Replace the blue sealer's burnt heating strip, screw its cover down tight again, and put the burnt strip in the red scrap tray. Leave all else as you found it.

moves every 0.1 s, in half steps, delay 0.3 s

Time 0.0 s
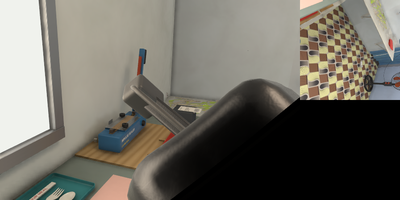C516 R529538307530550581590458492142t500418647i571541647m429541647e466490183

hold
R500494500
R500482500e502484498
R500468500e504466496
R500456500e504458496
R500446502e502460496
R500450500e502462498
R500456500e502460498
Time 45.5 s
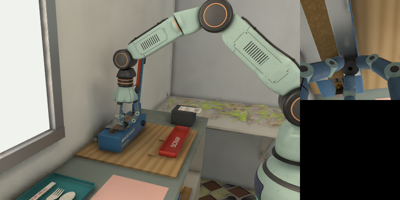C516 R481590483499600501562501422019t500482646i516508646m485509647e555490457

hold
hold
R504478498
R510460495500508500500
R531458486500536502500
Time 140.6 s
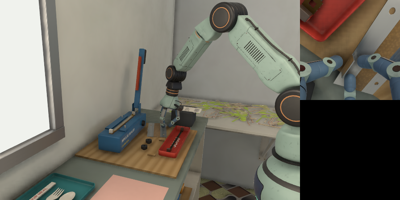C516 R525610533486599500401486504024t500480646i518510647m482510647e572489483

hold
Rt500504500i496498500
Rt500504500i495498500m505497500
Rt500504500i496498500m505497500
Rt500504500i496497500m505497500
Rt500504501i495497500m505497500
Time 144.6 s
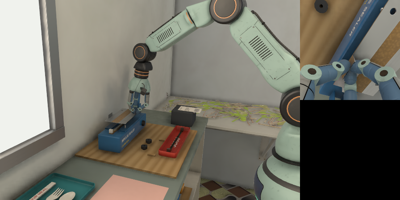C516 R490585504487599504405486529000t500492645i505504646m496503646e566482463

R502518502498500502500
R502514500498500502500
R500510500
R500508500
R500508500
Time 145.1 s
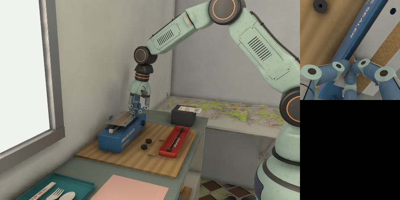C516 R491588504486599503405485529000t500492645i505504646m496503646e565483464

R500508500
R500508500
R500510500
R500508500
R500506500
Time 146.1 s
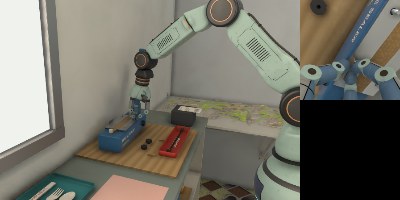C516 R491593504485599502405485529000t500492645i505504646m496503646e564485465

Rt500481501i517509500m482509500
Rt500478502i519510502m480510502
Rt500480502i518510503m481510503
Rt500493501i509505502m491505502
Ri504502500m497502500
Rt500502500
R500496500
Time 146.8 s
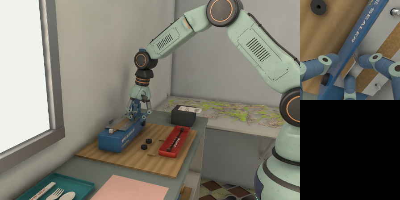C516 R491593504485599502405485529036t500471646i521513646m478512647e564485465

R500490500
R502470496
R505450488502494500500
R514446459510472503500
R526460429516446505500
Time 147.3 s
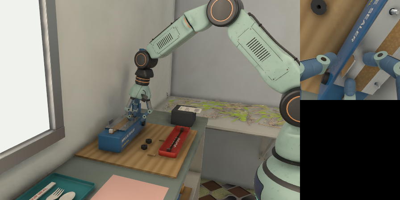C516 R491592504485599502405485529041t500471646i525515646m475514647e564484465

R531476416520428505500
R528494421522422501500
R524508429518420493500
R521520435513420485500
R517536447507424478500
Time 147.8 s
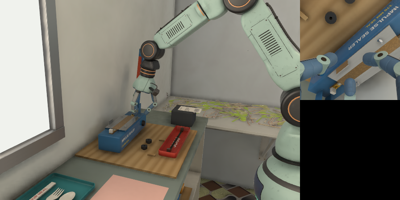C516 R495581491480598506402481493041t500471646i525515646m475514647e574474456

R510550460501432474500
R505564476497436474500
R501568490495446478500
R500558496495466486500
R500542498498484496500
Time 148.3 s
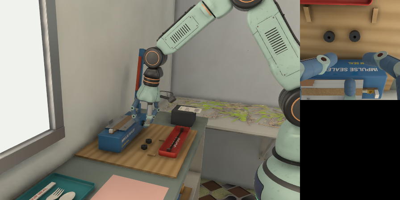C516 R501588475489599504430496429041t500471646i525515646m475514647e573473451

R502522500
hold
R500500500
hold
R500504500m501500500
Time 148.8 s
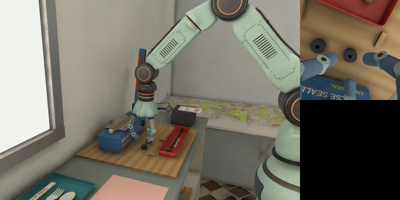C516 R501601474499600500453500412041t500471646i525515646m475514647e564481454

R498522500500500498500t500504499i495497498m506497498
R498540500t500501500i499500500m501500500
R498542498t500505499i494496498m506496498
R500534498t500499501i502501501m497501501
R500518500i502501501
hold
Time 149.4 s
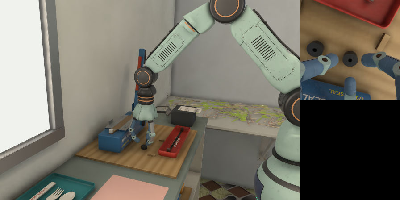C516 R501605474500600500452500412036t500473646i523513645m478513646e561483455

hold
hold
Rt500506500i496498500m504498500
hold
Rt500506500i496498500m505498500
Rt500506500i496498500m505498500
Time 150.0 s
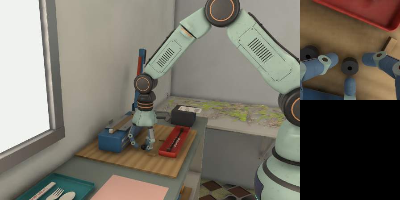C516 R501610474500600500452500412039t500472647i524514646m476514647e559485455

Rt500506500i496498500m504497500
Rt500506500i496498500m504497500
Rt500506500i496497500m504497500
Rt500503498i497498498m504498498
Rt500508496i491494495m510494495
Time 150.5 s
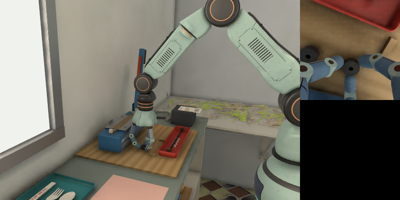C516 R501610474500600500452500412024t500482647i519511647m482511647e559485455

Rt500512493i485491491m516490491
Rt500513493i484491491m516490490
hold
hold
R500480500m515491491
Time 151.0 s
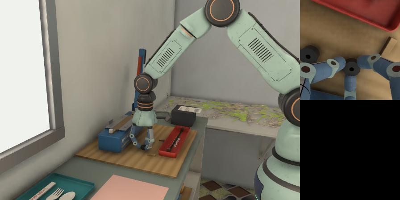C516 R501610474500600500452500412020t500484647i517510646m484510647e559485455

R500458500498496498500m515491492
R500438500500474498500
R500426500500452500500
R496424502500436500500
R492430504500430500500
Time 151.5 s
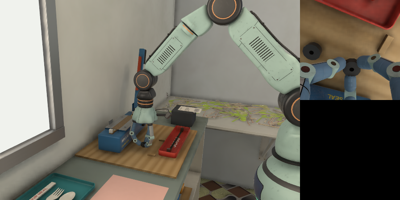C516 R501606474501600500454500411019t500485646i517510646m484510646e561483455

R481438509500426498500
R471446514500426498500
R457462522500424498500
R447480525500428500500
R440492527500434500500
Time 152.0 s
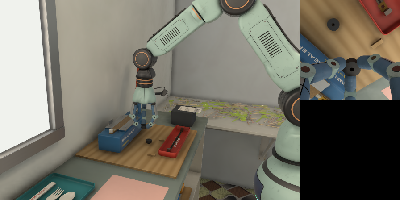C516 R499587475500600500509500400019t500485646i517510646m484510646e568477452

R444500527500446500500
R455506522500464500500
R469510514500480500500
R484508507
hold
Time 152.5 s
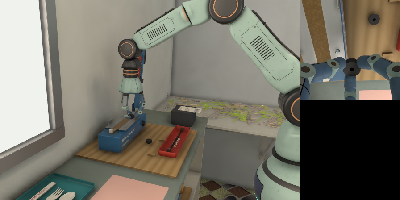C516 R485581481501600500566499425019t500485646i517510646m484510646e561484456

hold
R500498500
R500502500
R498512502502500502500
R498522502
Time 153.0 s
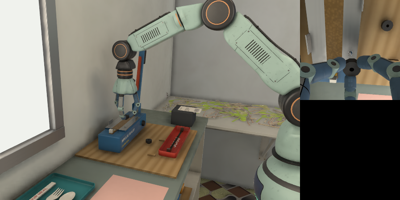C516 R481583483501600500572499431019t500485646i517510646m484510646e557488457

R498526500
R498524500
R498520500500500502500
R500514500
R500508500
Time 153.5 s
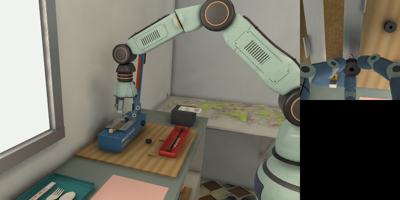C516 R481586483500600500572500431019t500485646i517510646m484510646e556489457

R500508500
R500508500
hold
R500502500
hold
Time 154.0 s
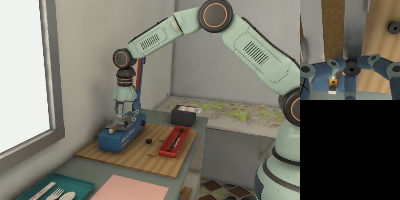C516 R481590483499600500572501431019t500485646i517510646m484510646e555490458

hold
R500502500500514500500i483491491m516490491
R500502500500536500500
R502502500500570500500
R502502502498600502500
R502502502498614502500
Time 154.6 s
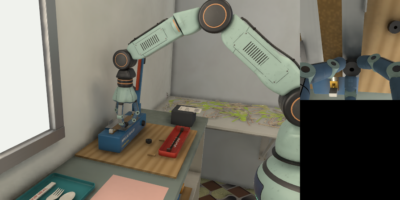C516 R481591483499600500567501426019t500485646i517510646m485510646e555490458

R502502500500616502500
R502502500500616500500
R504502500498618502500
R504502500498616502500
R502502498498616502500
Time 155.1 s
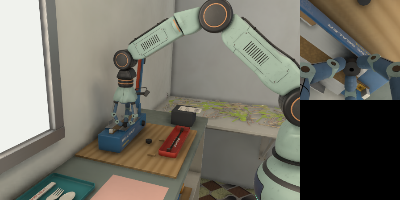C516 R481591484499600501478501402019t500485646i517510646m484510646e555490458

R502502498498616502500
R502500498498618502500
R502500498498618502500i482492491m516489490
R500502496500618500500
R500502496500616500500
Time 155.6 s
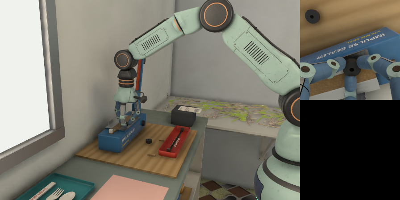C516 R482591483499600500404499474019t500485646i517510646m484510646e556489458

R500500498498616502500
R500500498498616504500
R498500498500618502500
R498500498500618502500
R498500498498616502500
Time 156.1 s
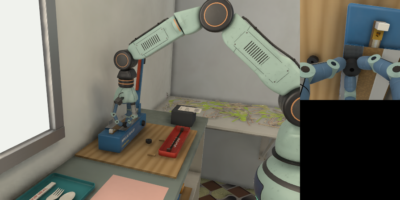C516 R482591483500600500431499573019t500485646i516511646m484510646e556489457

R498500500498616502500
R498500500498618502500
R498500500500618502500
R498500500500610502500
R498500500500568502500
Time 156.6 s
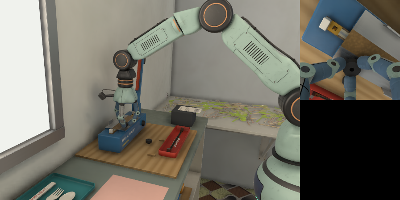C516 R481591482500600500533500594019t500485646i517510646m484510646e555490457

hold
R500500500500504500500
hold
Rt500509496i486493493m513492494
R502498502500496500500t500503499i495497498m504497498
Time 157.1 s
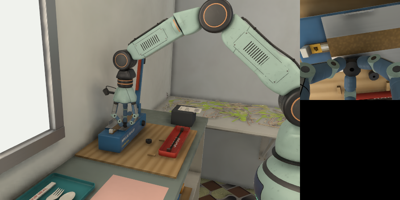C516 R481591482499600501583500556019t500485646i517510646m484510646e555490457

R504496504500484500500t500499500i501501500m499500500
R504496504500446498500t500497500i503502500m498502500
R502498502502404498500t500498499m498502500
R500498500502384498500
R500498500500380498500i499500500m500501500
R500500500500378498500m501500500
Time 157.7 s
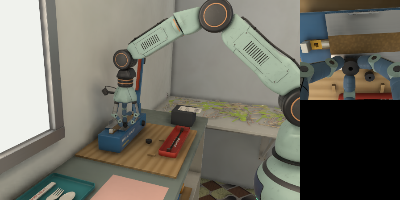C516 R481590483500600500571500570024t500481647i518511646m482510646e555490457

R502502500500380498500i499499500
R500500500502382498500t500501500
R500500502502382498500
R500500500500382498500
R500500500500382498500
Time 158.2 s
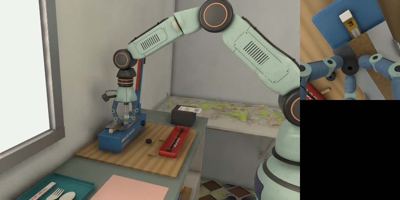C516 R481590483500600500469500595026t500480646i518512646m482511646e555489457

R500500500500380498500t500502499
R500500500502380498500
R500500500502380498500
R498500500500382498500
R498500502500378498500
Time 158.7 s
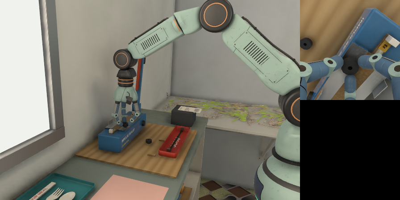C516 R481590483500600500401500515025t500481646i518511646m482511646e556489457

R500500500502380498500
R500500500502382498500
R500500500500382498500
R500502500500380498500
R500502500502380500500
